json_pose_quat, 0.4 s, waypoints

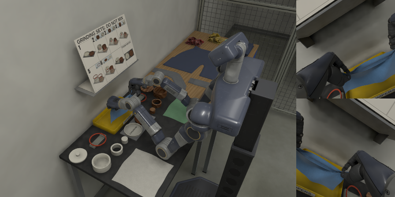R 654 -106 167, 37 17 -92, 93 -2 37, 0, tips 14 32 125, 18 46 124, 6 45 63, -10 43 55, -22 42 51. L 658 75 167, 36 -19 -91, -93 2 -37, 0, tips 14 -29 124, 18 -43 123, 7 -45 63, -10 -43 56, -22 -42 51. Base. Camera -92 982 1170, 38 -68 -63, -87 -49 1
{"right": {"position": [0.654, -0.106, 0.167], "rotation": [0.074, 0.688, 0.696, 0.191], "gripper": 0.000, "thumb": [0.014, 0.032, 0.125], "index": [0.018, 0.046, 0.124], "middle": [0.006, 0.045, 0.063], "ring": [-0.010, 0.043, 0.055], "little": [-0.022, 0.042, 0.051]}, "left": {"position": [0.658, 0.075, 0.167], "rotation": [0.067, -0.673, 0.710, -0.197], "gripper": 0.000, "thumb": [0.014, -0.029, 0.124], "index": [0.018, -0.043, 0.123], "middle": [0.007, -0.045, 0.063], "ring": [-0.010, -0.043, 0.056], "little": [-0.022, -0.042, 0.051]}, "base": [0.000, 0.000, 0.000]}

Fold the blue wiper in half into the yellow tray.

{"right": {"position": [0.705, -0.107, 0.155], "rotation": [0.075, 0.688, 0.695, 0.193], "thumb": [0.019, 0.069, 0.108], "index": [0.024, 0.015, 0.104], "middle": [0.007, 0.045, 0.063], "ring": [-0.010, 0.044, 0.055]}, "left": {"position": [0.708, 0.076, 0.156], "rotation": [0.068, -0.674, 0.709, -0.198], "thumb": [0.019, -0.064, 0.110], "index": [0.024, -0.017, 0.105]}}
